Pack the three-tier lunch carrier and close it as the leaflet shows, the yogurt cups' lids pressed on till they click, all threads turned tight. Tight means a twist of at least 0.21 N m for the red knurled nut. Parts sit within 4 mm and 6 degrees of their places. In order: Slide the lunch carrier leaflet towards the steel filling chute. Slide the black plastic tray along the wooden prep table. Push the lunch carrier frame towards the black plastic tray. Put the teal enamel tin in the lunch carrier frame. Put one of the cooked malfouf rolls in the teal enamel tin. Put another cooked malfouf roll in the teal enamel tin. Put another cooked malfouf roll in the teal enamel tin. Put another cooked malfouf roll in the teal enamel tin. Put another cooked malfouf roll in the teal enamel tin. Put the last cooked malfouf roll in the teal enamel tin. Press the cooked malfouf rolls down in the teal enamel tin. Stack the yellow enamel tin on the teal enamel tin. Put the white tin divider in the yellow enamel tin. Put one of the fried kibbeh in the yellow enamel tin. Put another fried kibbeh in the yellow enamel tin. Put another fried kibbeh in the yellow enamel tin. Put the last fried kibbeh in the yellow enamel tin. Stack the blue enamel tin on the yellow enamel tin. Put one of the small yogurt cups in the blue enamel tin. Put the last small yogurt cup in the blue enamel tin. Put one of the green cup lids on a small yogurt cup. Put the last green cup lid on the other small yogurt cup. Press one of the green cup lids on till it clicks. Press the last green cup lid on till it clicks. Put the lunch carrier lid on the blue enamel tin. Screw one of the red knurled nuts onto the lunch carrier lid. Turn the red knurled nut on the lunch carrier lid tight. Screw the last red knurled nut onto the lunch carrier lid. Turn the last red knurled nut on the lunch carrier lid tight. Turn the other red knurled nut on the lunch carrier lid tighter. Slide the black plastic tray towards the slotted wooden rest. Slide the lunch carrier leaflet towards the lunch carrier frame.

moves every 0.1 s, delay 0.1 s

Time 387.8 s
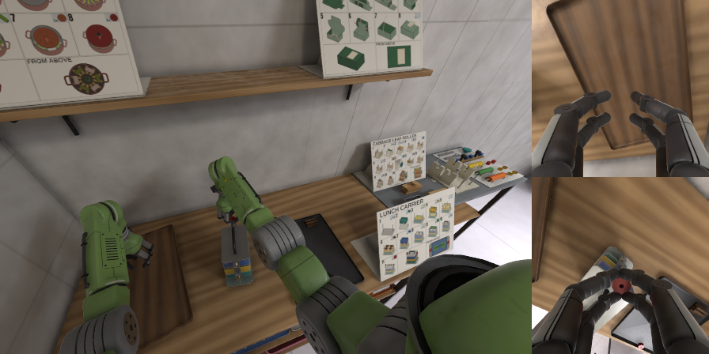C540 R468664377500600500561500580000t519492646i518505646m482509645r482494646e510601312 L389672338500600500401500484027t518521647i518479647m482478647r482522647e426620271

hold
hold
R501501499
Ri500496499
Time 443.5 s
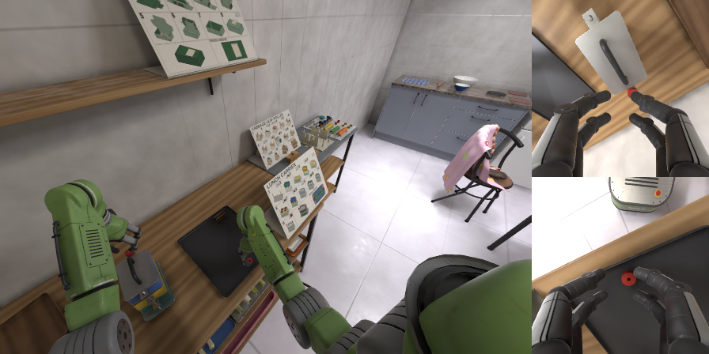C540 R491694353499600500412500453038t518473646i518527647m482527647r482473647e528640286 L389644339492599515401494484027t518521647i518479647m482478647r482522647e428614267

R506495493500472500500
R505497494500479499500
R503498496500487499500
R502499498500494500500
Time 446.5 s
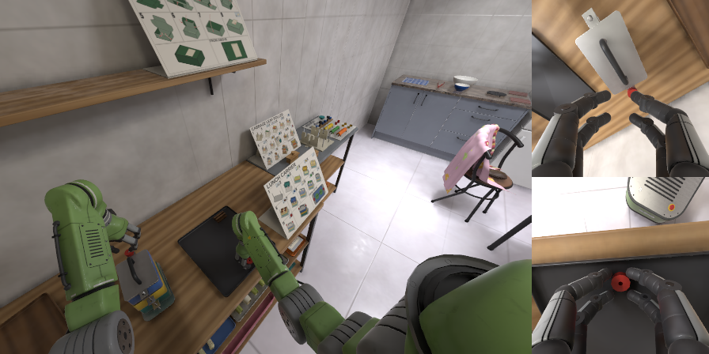C540 R485703355500600500429500430016t518482646i518515647m482516647r482484647e526639288 L389644339492599515401494484027t518521647i518479647m482478647r482522647e428614267

Rt500504500i500494500m500495500r500505500
Rt500504501i500494500m500494500r500505500
Rt500504501i500494500m500494500r500505500
Rt500505500i500498499m500494500r500505500
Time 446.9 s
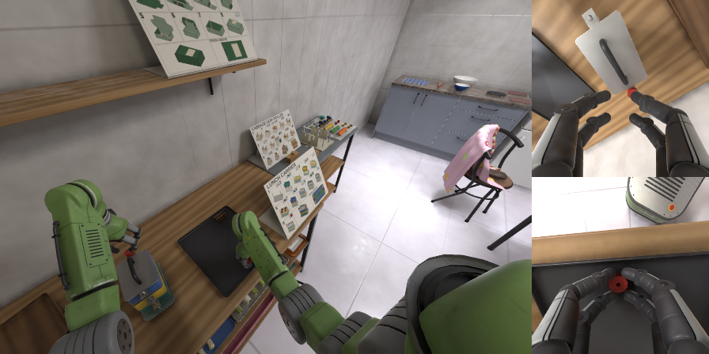C540 R485703355500600500429500430007t518486647i518509647m482511647r482489647e526639288 L389644339492598515401494484027t518521647i518479647m482478647r482522647e428614267

Rt500500499m500495500r500506500
Rt500504498i500494497m500497498r500503498
Rt500506497i500487495m500493496r500507496
Rt500508497m500492495r500508495
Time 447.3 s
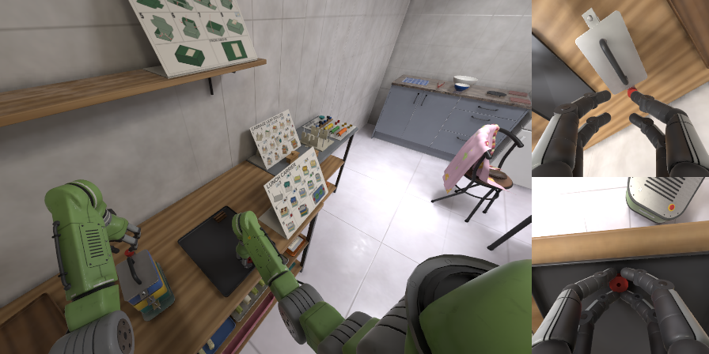C540 R485703355500600500429500430004t519488647i518508647m482506647r482492647e525639288 L389644339492599515401494484027t518521647i518479647m482478647r482522647e428614267

R501500499t500504498i500493497m500494497r500506497
Rt500504499i500495498m500495498
R501500499
R501500499
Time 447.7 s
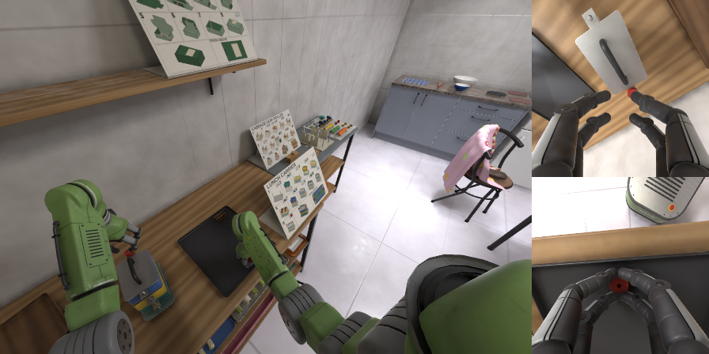C540 R485704355500600500429500430000t519491646i518504646m482505646r482492646e526639288 L389644339492598515401494484027t518521647i518479647m482478647r482522647e428614267

hold
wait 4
R501499499
R501494499
R501486500
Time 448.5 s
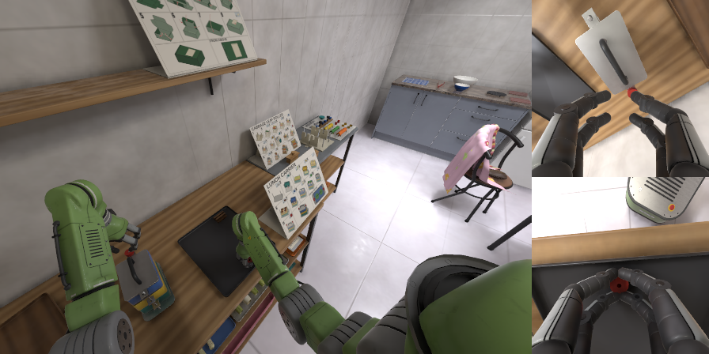C540 R485704355500600500429500430000t519491646i518504646m482505646r482492646e526640288 L389644339492599515401494484027t518521647i518479647m482478647r482522647e428614267

R501474499r500506498
R500466499500498500500
R499467498500490500500t500504498i500493497m500494497r500507497
R498473497499482499500t500505498m500493497r500508497
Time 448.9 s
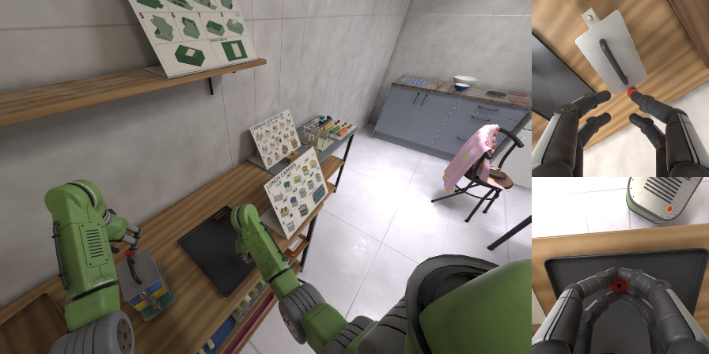C540 R485691355499600501434500425000t519491646i518504646m482505646r482493646e525637288 L389644339492599515401494484027t518521647i518479647m482478647r482522647e428614267

R496480496499476499500t500506497i500491496m500492496r500509496
R495484495500471500500t500505498i500492497m500493497r500508497
R496486494500469500500t500504498i500494497m500494497r500507497
R496486495500470500500t500505498i500492497m500493497r500508497
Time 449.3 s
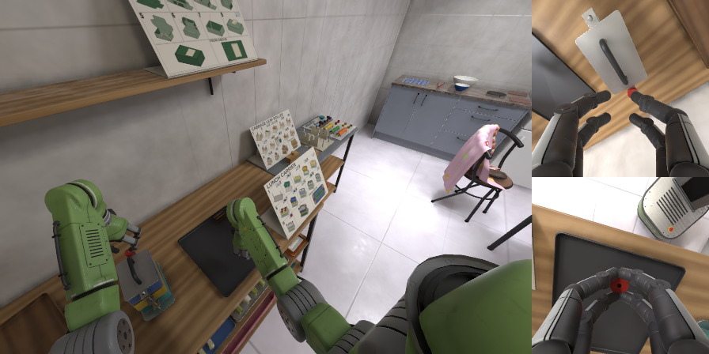C540 R483684353500600500464500407000t519491646i518504646m482505646r482493646e525635288 L389644339492599515401494484027t518521647i518479647m482478647r482522647e428614267

R496486495500470500500i500491496m500492497
R495486495500469500500m500492496r500509496
R495486494499469500500t500506498
R496487495499469500500i500491496
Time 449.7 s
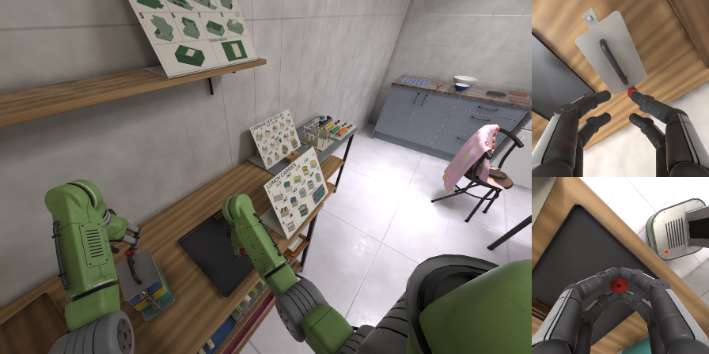C540 R481678351500600500509500400000t519491646i518504646m482505646r482493646e524632288 L389644339492599515401494484027t518521647i518479647m482478647r482522647e428614267

R496487495500469500500
R495486495500469500500m500491496
R495486494500469500500i500490495
R496486494500470500500
